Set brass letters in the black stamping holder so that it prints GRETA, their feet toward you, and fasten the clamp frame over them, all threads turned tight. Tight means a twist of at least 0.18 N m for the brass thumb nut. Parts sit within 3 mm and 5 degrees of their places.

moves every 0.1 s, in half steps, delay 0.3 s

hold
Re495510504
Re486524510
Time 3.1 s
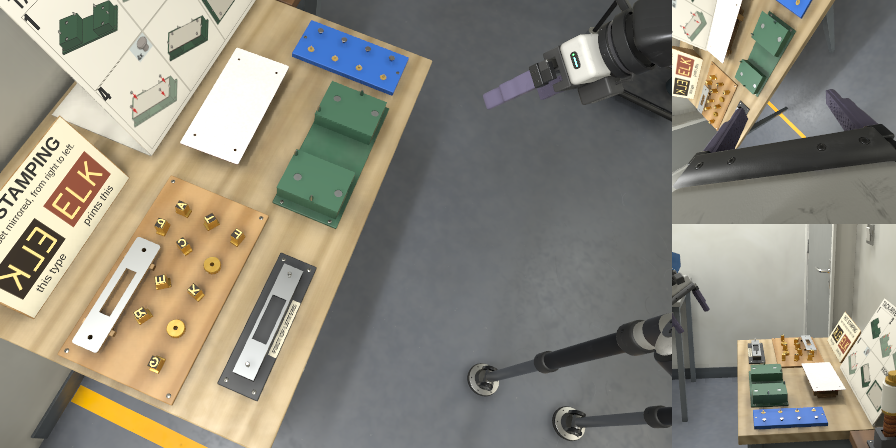C566 R570630356455588517583533545110e672626333

Re486524510
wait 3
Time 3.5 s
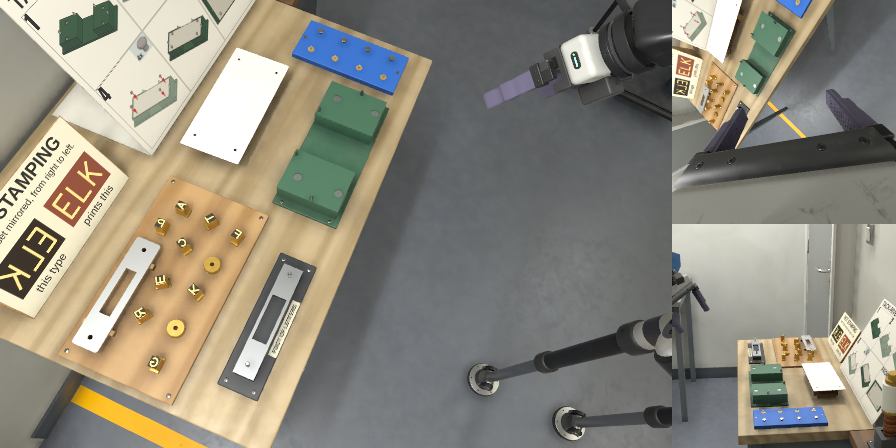C566 R570630356455588517583534545110e670630335

hold
B503501500
B514505500
B526511500
B532513500
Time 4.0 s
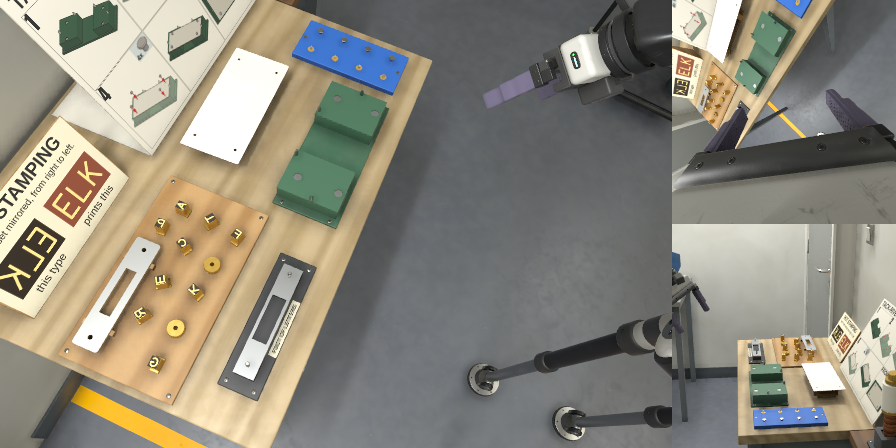C566 R570630356455588517583534545110e670630335

B527511500
B514506500
hold
hold
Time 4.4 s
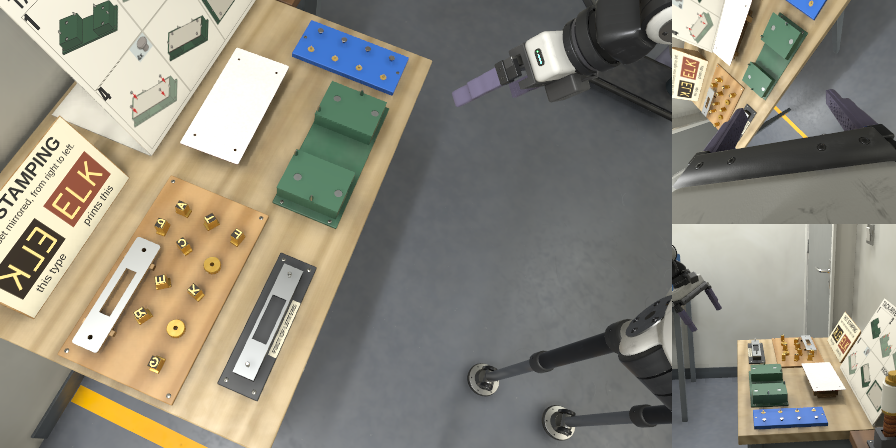C566 R557630356455588517583533545110e658630335

hold
hold
hold
hold
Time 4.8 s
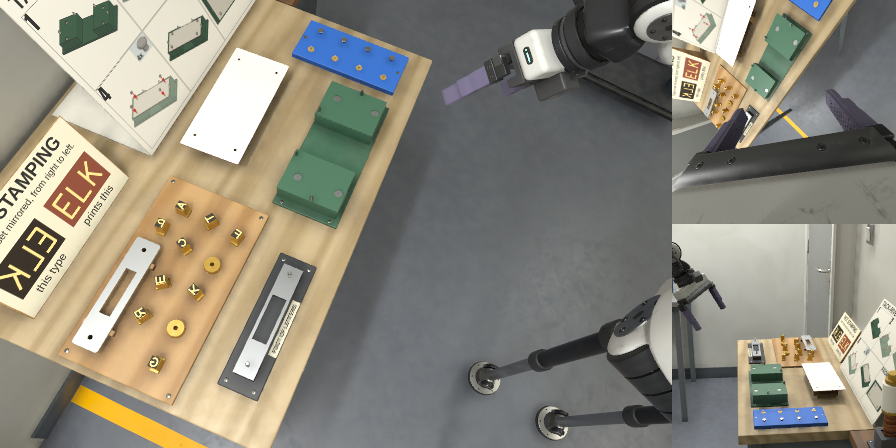C566 R557630356455588517583533545110e657630335

R473508479492516502460
R443516456484532502460
R416524439480544501460e448454552
R406526429477554499500e425434565
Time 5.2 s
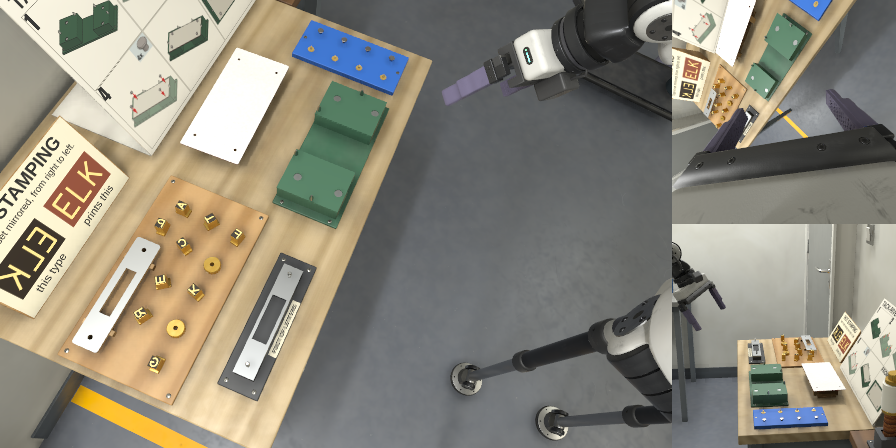C566 R555630355455588517584535541110e656629336

R400528423475558498460e394424571
R397528421477560499460e379424568
R397528421477560502460e365430556
R398528422477560506460
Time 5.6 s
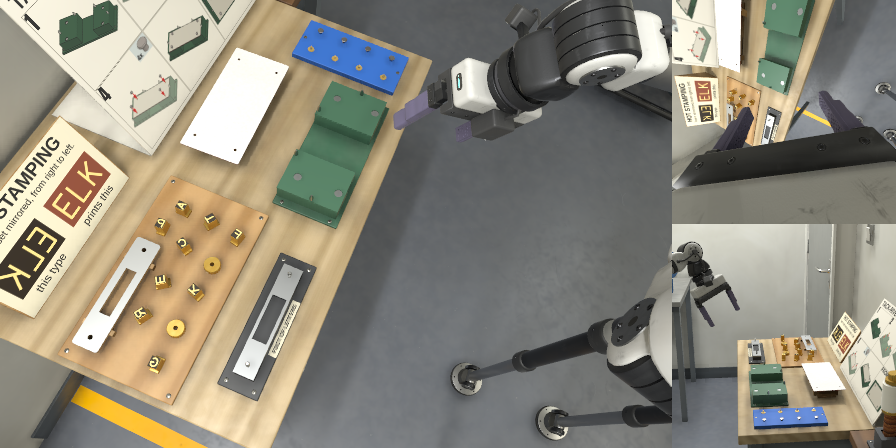C566 R536636340463591518593537501078e639616349

R397526423478560512463
R398528422476560515500
R398528422472560517500e365492508
R397530423470558516500e372502500
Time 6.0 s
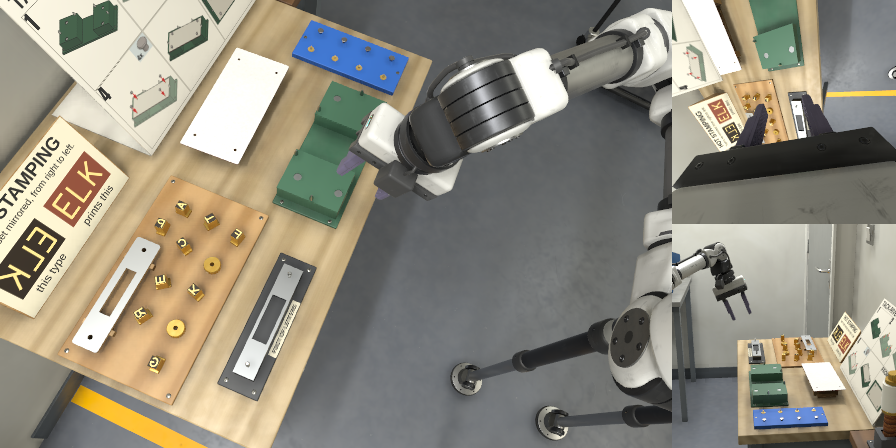C566 R514642323468593518582537456035e609605359

R397532423469558518500e377512492
R399534425467558516500
R399536425466558515500
R401540426467556514500
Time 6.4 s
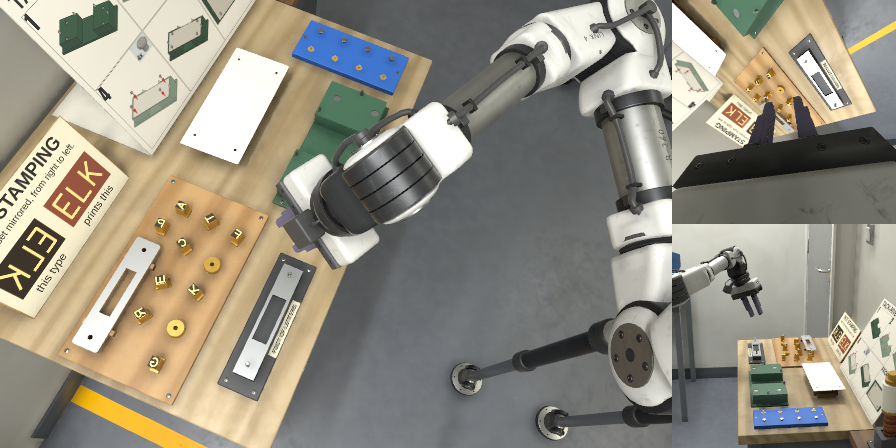C566 R493648306465593513551531420027e581604359

R406542429469556503500
R414544435469552489500e391530451
R428542446475546476500
R441540458481540468500
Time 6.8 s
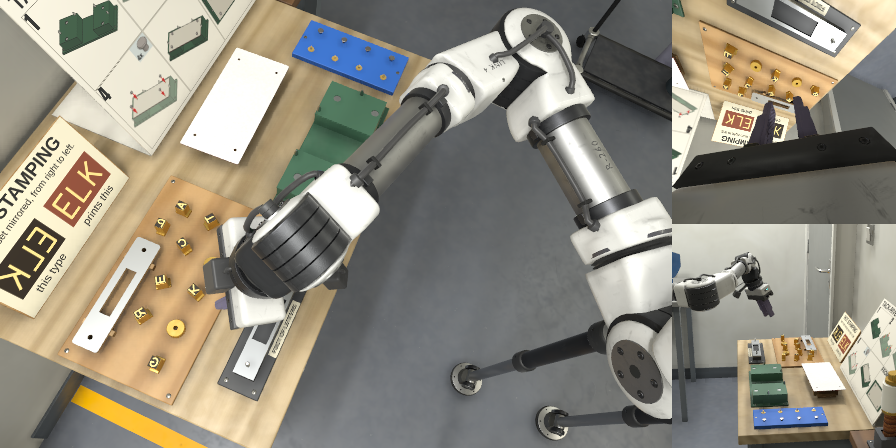C566 R475656292461592508516515402027e563610354

R451546465486538464500
R456552468489536463500
R467558473495526472500
R480556484498516484500e467520466
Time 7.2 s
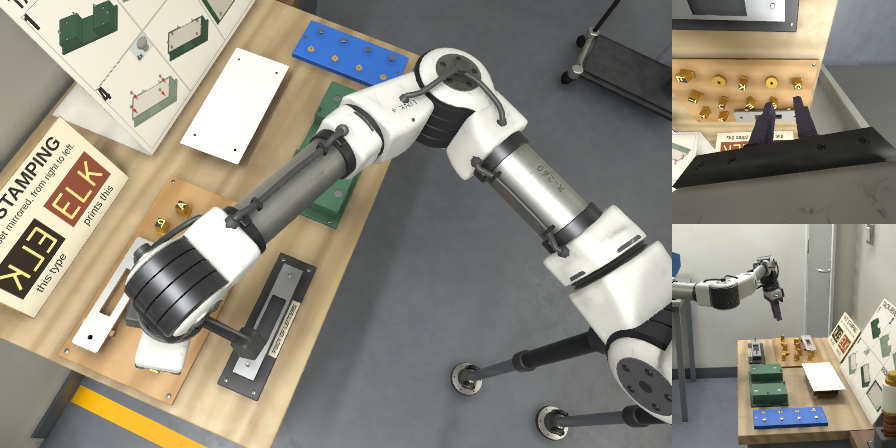C566 R459666280486599502480499402027e536616338

R490536493499508494500
hold
hold
hold
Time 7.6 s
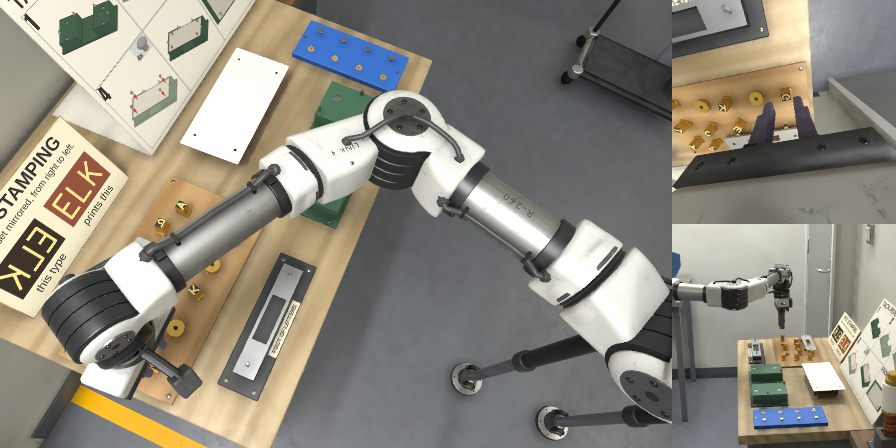C566 R455676276500600501467501406027e528620330

R498518499500500500500
R496536499
R496540499
R497536501
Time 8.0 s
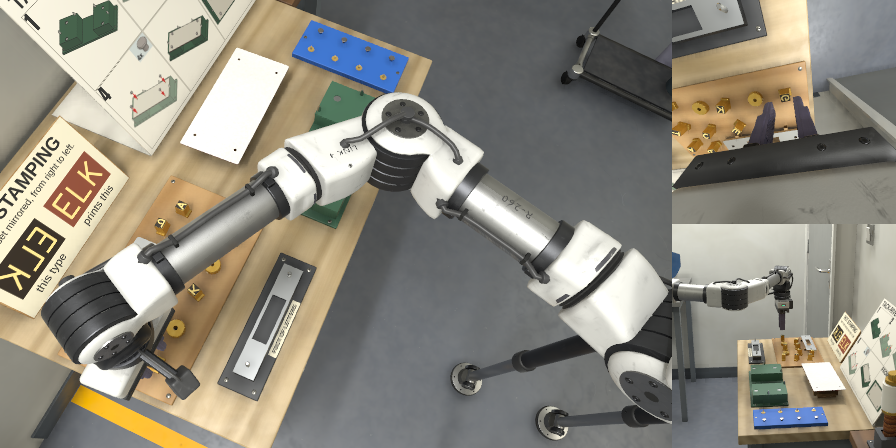C566 R454678276500600500466500406027e527621330

R500532500
R500526500
R500516500
hold
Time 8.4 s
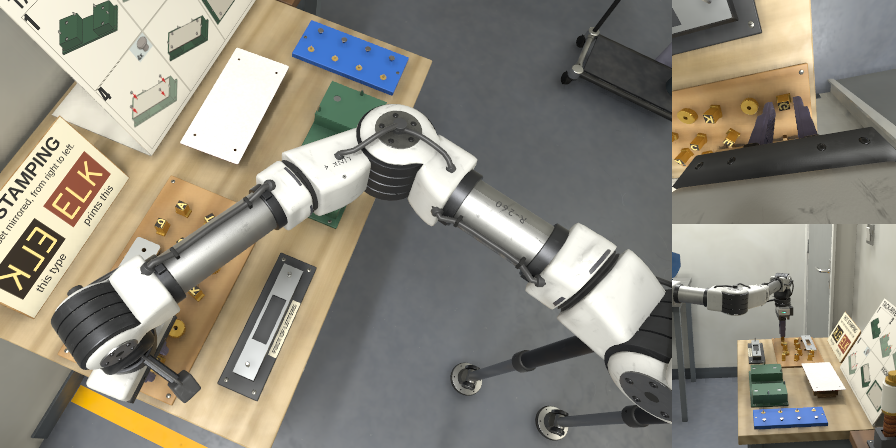C566 R454686275500600500466500406027e527626329

hold
R500500500500500500473
hold
hold
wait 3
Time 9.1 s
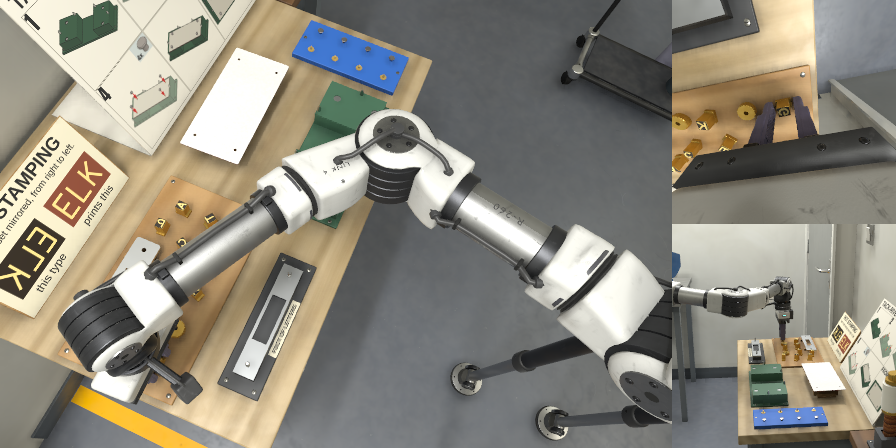C566 R454688275500600500466500406027e527627329

hold
hold
R500468500e499476502
R502438501501498503500
R508424506501486513500
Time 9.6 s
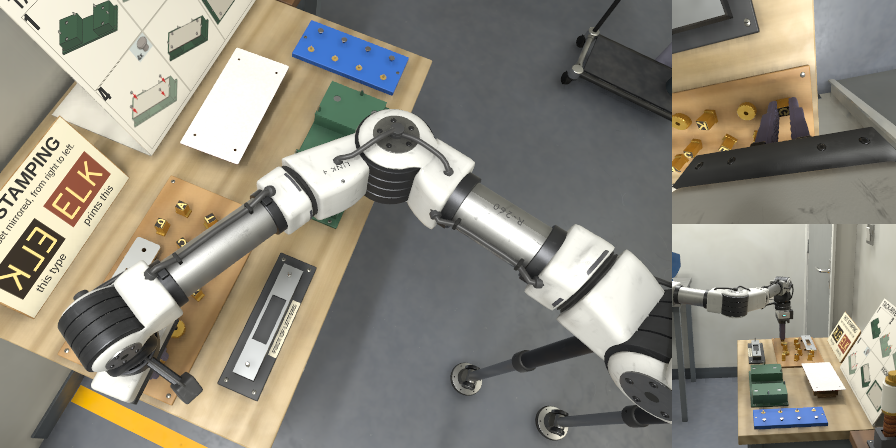C566 R454688275500600500466500406015e527627329

R518434510503474524500
R526456515506468531500
R533478520508466534500
R540494522514462536500
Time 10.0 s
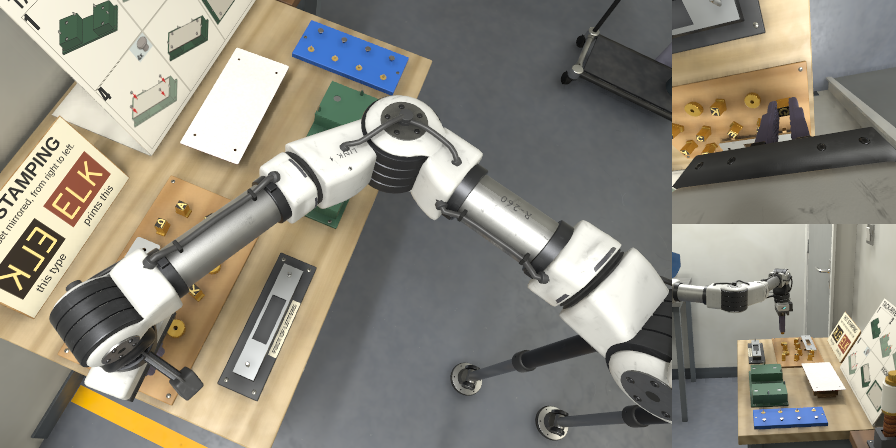C566 R454677276496600500470499405015e529622331

R548498525518456534500e574490555
R563500532527440521500e579474551
R576500541536424507500e582458543
R582500546539414492500e581450538
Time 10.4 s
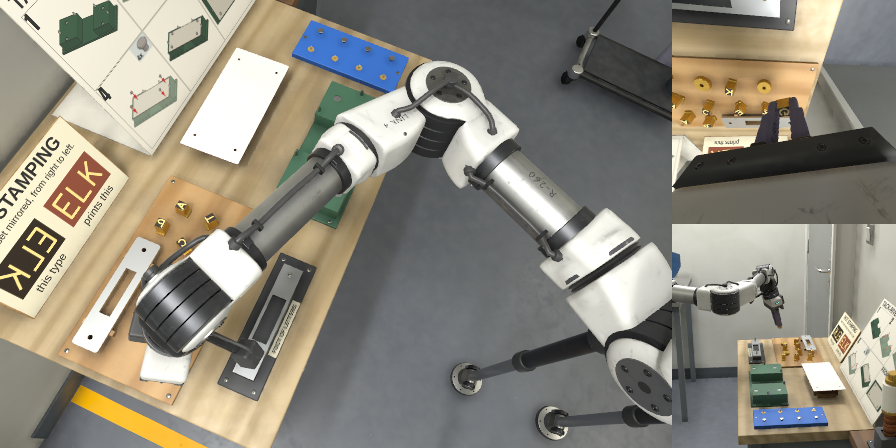C566 R462671281468595503500503400015e546619346

R582500546537416481500
R569498537525430471500
R553502529513448463500
R544504525504458459500
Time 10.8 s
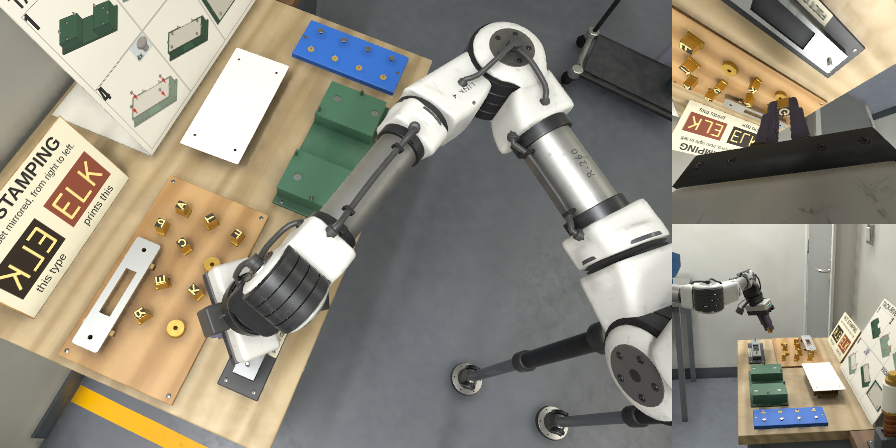C566 R478671290462592506553527419015e563610354

R540508522498462460500
R535524519498466467500
R527540513497470476500e496512499
R514546507497482486500
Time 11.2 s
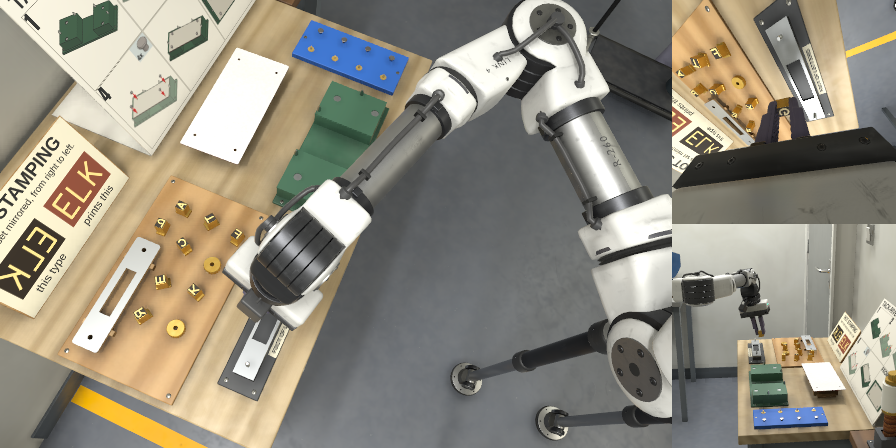C566 R490672296485599503584514448015e566606355

R505540503
R500524500
hold
hold
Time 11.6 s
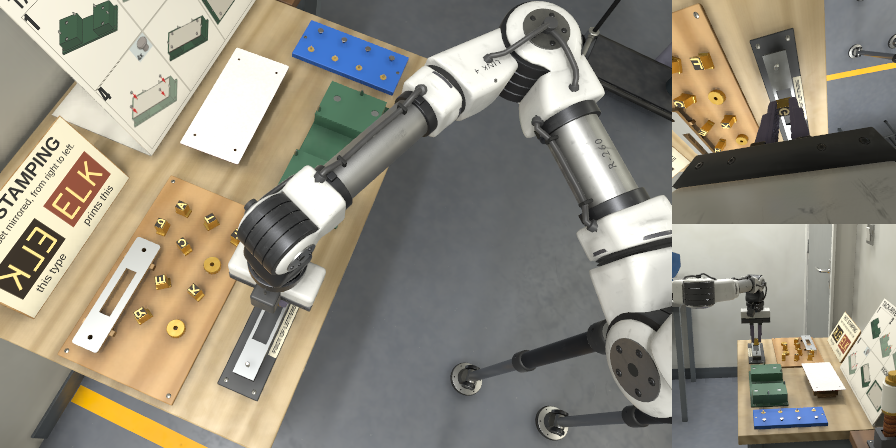C566 R495680299500600500593500464015e565610355

R500500500
hold
R501504503
R501508503
R501510503
R501510503
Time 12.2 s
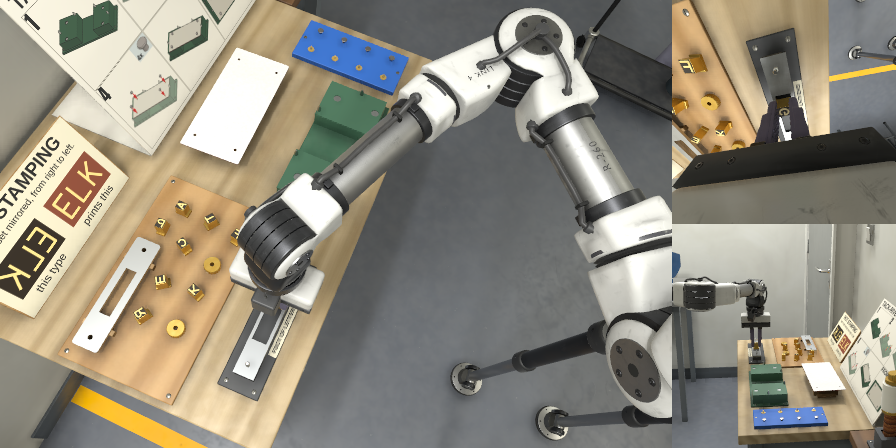C566 R495682299500600500593500464015e565611355

R501510503
R502508501
hold
R502504501
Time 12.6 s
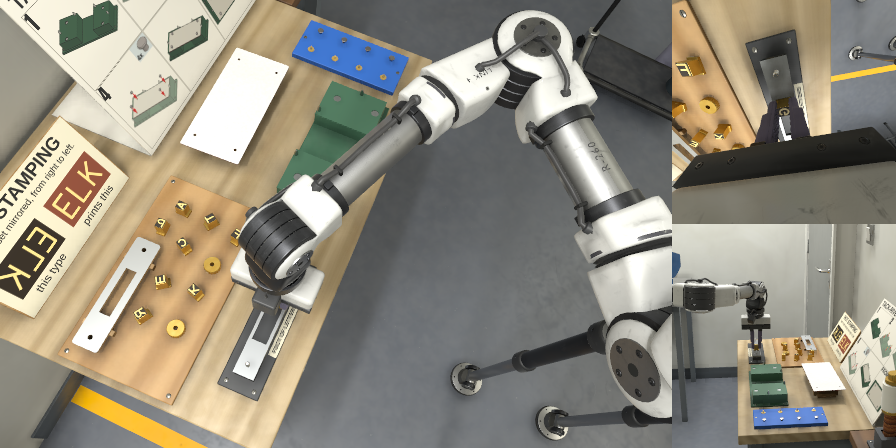C566 R495684299500600500593500464015e565612355

hold
hold
R500504500501500498512
hold
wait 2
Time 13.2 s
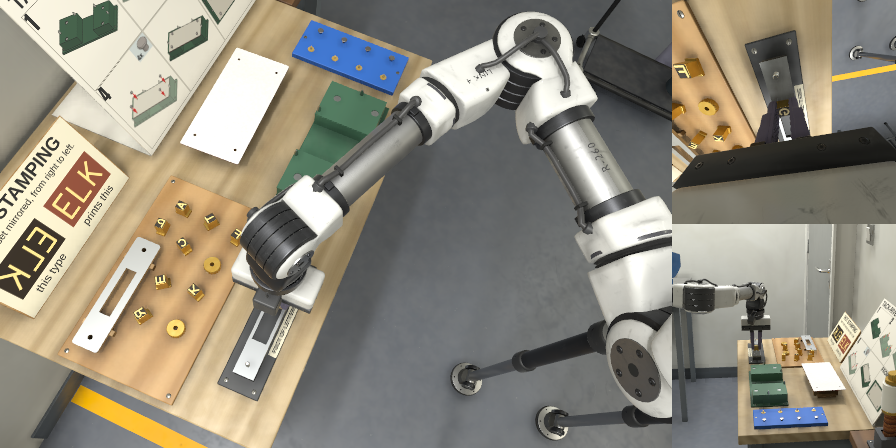C566 R495685299500600500593500464015e565612355

hold
hold
hold
hold
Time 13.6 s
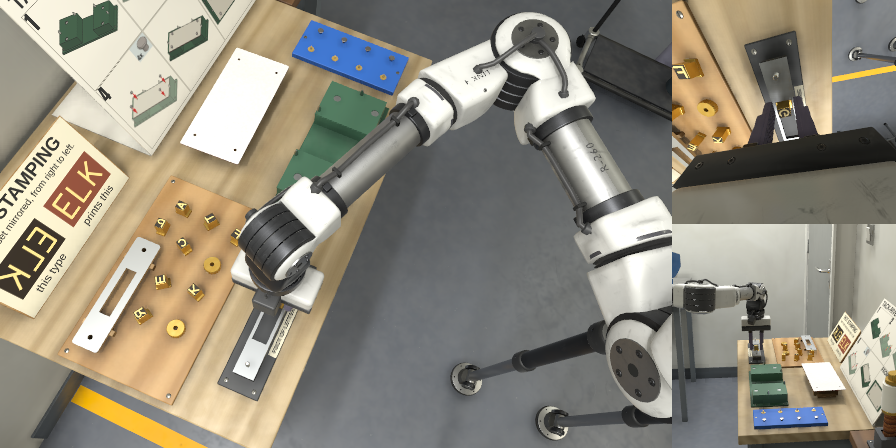C566 R495685299500600500593500464027e565612355

R500470500501496503500
R496442499501492506500
R482440498506486516500e509466501
R466456497510480528500e509474501
R456476494514476536500e506482499
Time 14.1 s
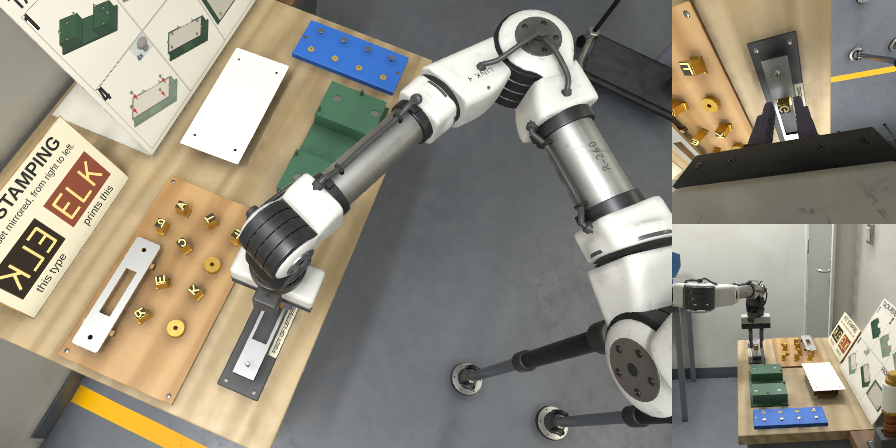C566 R494679299498600500594502466027e566610355

R451490494514474536500
R443496491516468533500
R432498490520460528500
R411500486522448517500
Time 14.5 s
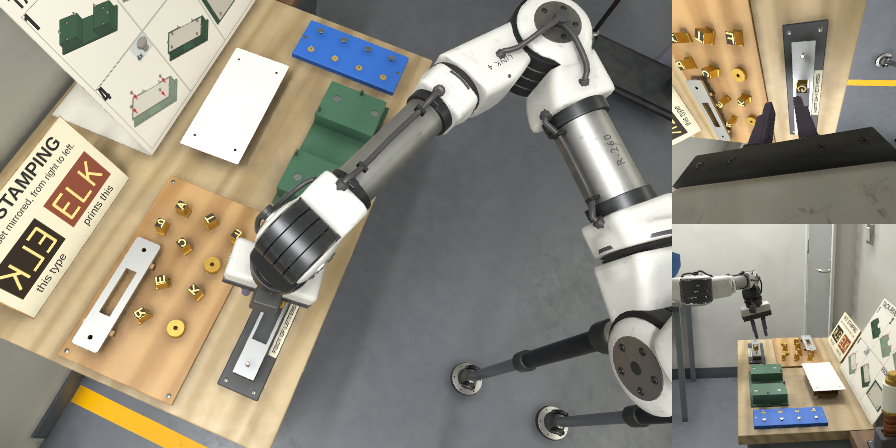C566 R486673298474596507595526483027e567606355

R395502484525438505500e429486469
R400502488521440490500
R416500489515450478500
R435498490506464470500
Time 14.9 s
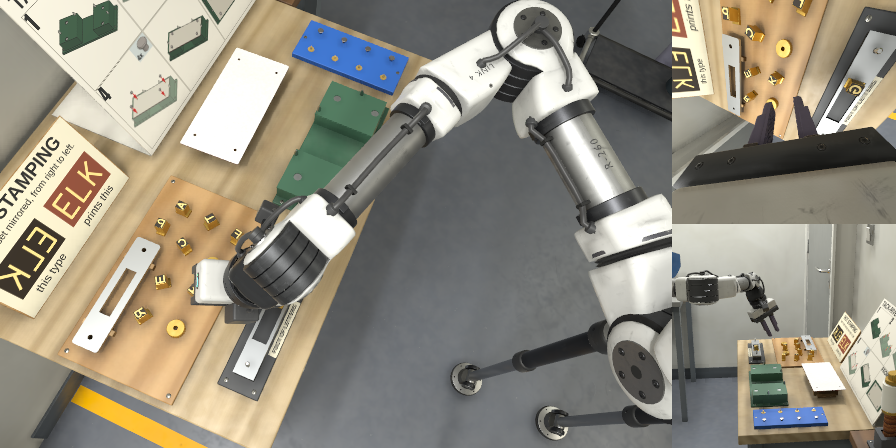C566 R468673295459591508590538523027e557605351

R450502493499472466500
R458510494496478463500
R463520494496480463500
R473534494498482470500
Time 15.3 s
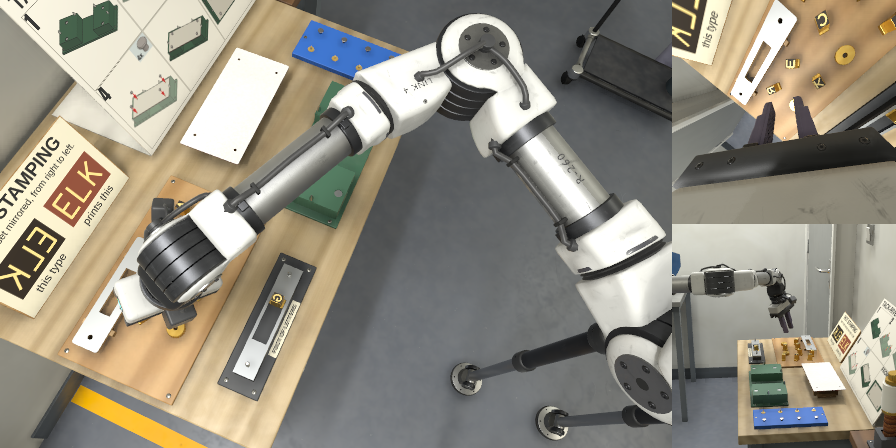C566 R453673293477597504584518551027e541605342

R486542495499484480500e463522465
R496528499499490490500
R499510502
hold
